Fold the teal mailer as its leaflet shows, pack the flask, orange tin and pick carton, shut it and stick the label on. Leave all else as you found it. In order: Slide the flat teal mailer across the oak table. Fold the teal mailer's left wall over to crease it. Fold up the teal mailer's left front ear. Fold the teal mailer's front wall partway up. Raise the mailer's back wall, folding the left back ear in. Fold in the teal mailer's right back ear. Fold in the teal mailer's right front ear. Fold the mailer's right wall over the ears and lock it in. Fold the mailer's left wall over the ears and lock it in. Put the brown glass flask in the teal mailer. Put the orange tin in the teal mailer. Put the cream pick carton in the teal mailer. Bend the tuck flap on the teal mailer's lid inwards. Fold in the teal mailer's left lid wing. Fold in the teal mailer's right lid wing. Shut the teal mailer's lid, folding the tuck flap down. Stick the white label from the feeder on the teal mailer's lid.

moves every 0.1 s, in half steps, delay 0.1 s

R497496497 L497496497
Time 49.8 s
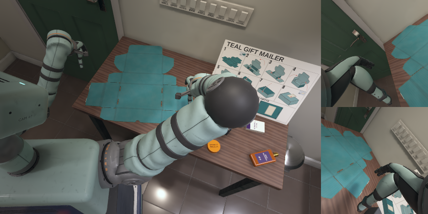C561 R531674365500600500496500600081t513490603i518589604m503590605e531576293 L415671406500600500504500400080t513510603i518411604m503411605e379676340

R499504499e500508506 L499504499e483502509
R499520499e502522507 L499522499e460510525
R497536500e499538510 L497540500e444522535
R497546500499500499500e500546508 L497548500499500499500e443526540
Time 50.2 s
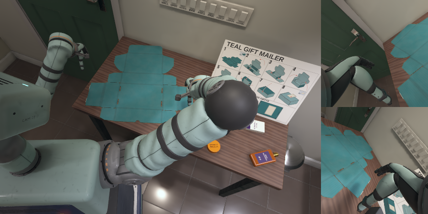C561 R531679365500600500496500600081t513490603i518589604m503590605e531581294 L415676406499600500504500400080t513510603i518411604m503411605e372679344

R497548500e504550504 L497546500e443520540
R498540496e501546501 L497538497e449514539
R498526493e483530503 L497524494e472522532
R498508493503500500500e476512505 L498502493e496518518
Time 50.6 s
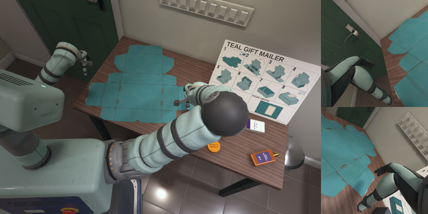C561 R531689365501600499496501600081t513490603i518589604m503590605e530590294 L414686406500600499504500400080t513510603i518411604m503411605e362684352

R497496494e489502503
Re502500504 L498492496
hold
hold
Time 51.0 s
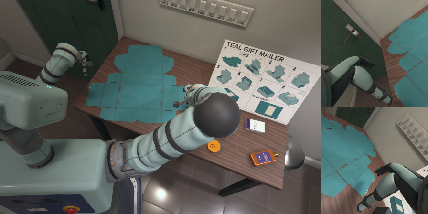C561 R531689365500600500496500600081t513490603i518589604m503590605e528589294 L414685406500600500504500400080t513510603i518411604m503411605e362684353

hold
B498501494
B494503482
L498496493503500500500 B489505466
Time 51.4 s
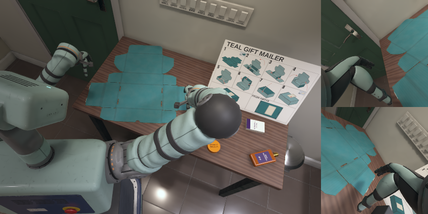C561 R533689362500600500498500600081t513490603i518589604m503590605e529590290 L417686406500600499501499400080t513510603i518411604m503411605e364685353

B485507452
L498492493 B481509441
B479511434
B479511432
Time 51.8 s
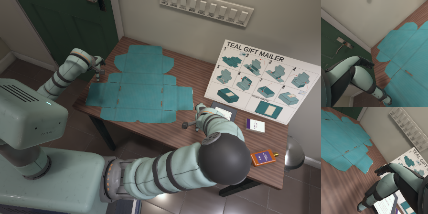C561 R544689333500600500516500599081t513490603i518589604m503590605e527590264 L438685396500600500484500401080t513510603i518411604m503411605e376685354

B480510435
L497500500 B482509442
B485507453
B489505466
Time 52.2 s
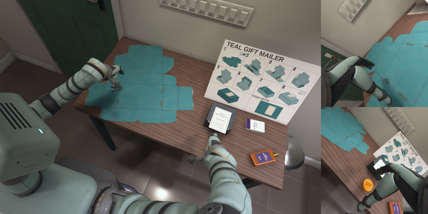C561 R549689303500600500533500595081t513490603i518589604m503590605e522590238 L456685384500600500467500406080t513510603i518411604m503411605e388685353

B494503482
hold
hold
hold
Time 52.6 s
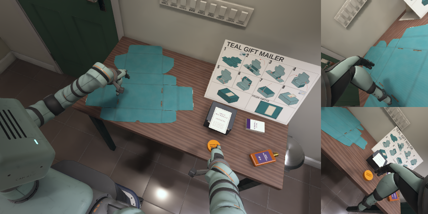C561 R550689298500600500536500593081t513490603i518589604m503590605e520590233 L459686381500600500464500407080t513510603i518411604m503411605e390685353

hold
L497494494500500500500
hold
hold
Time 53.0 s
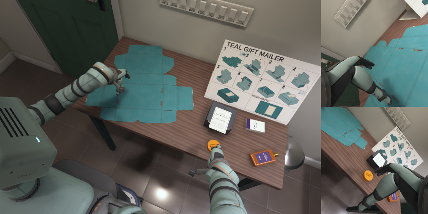C561 R550689298500600500536500593081t513490603i518589604m503590605e520590233 L459685381500600500464500407080t513510603i518411604m503411605e390685353

L497498500
hold
hold
hold
R499498501501502501500
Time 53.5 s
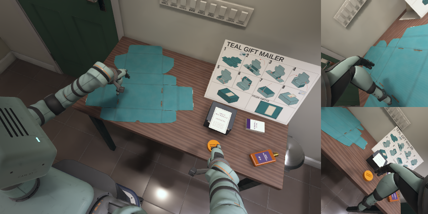C561 R550689298500600500536500593081t513490603i518589604m503590605e520590233 L459685382500600500464500407080t513510603i518411604m503411605e390684353

R502504507506506503500
R503510517509508505500
R499518527507508510500
R490524540507508513500e563578474
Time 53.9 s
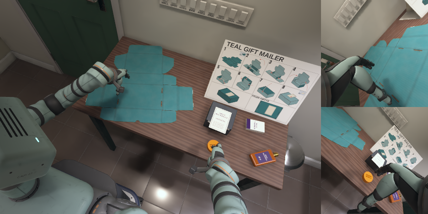C561 R551692302496600505540498591081t513490603i518589604m503590605e528598228 L459685381500600500464500407080t513510603i518411604m503411605e390684353

R473530557507504515500e576606476
R452532576505498518500e578618502
R431530592500490517500e574620535
R408520603496482513500e564616572
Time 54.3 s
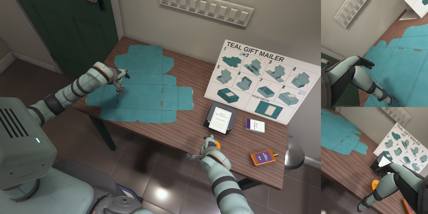C561 R541699318482598507539500592081t513490603i518589604m503590605e544622228 L459685381500600500464500407080t513510603i518411604m503411605e390685353

R388508606493474507500e550606598
R372494605493466502500e533584625
R365480595493462493500e513558637
R367470578494462486500e495534639
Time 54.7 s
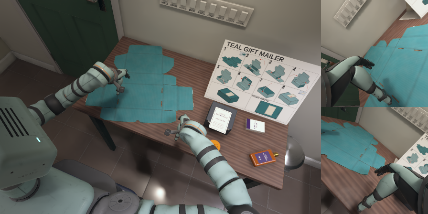C561 R515699341481598496517507598081t513490603i518589604m503590605e551640253 L459686382500600500464500407080t513510603i518411604m503411605e390684353

R380466559495464482500e482516626
R398466543497468480500e474502608
R419468530498474482500e471494588
R441474518500482486500e476492563
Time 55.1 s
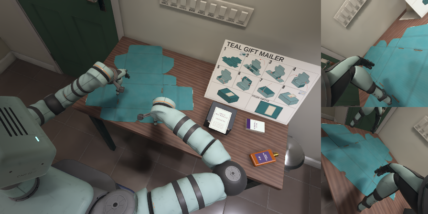C561 R493693351497599490494510599081t513490603i518589604m503590605e546641277 L459686382500600500464500407080t513510603i518411604m503411605e390684353

R468484508500490492500
R487492502
R497496500500498500500
hold
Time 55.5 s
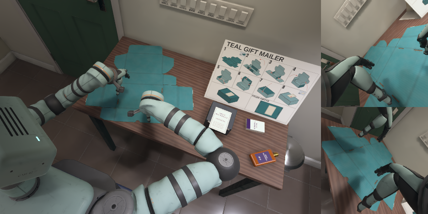C561 R489691353501599489490511599081t513490603i518589604m503590605e544640282 L459686382500600500464500407080t513510603i518411604m503411605e390685353

hold
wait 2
R497496497
R496494496
hold
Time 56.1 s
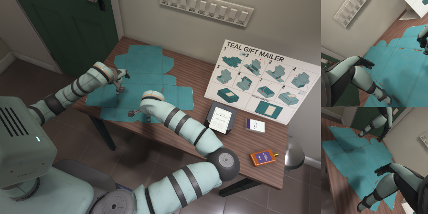C561 R489691352501599489489511599081t513490603i518589604m503590605e544639282 L459686382500600500464500407080t513510603i518411604m503411605e390685353

hold
hold
R526508531 L468514516497496500500
R552520561 L440532534496492502500
R563526574 L429540543496490502500
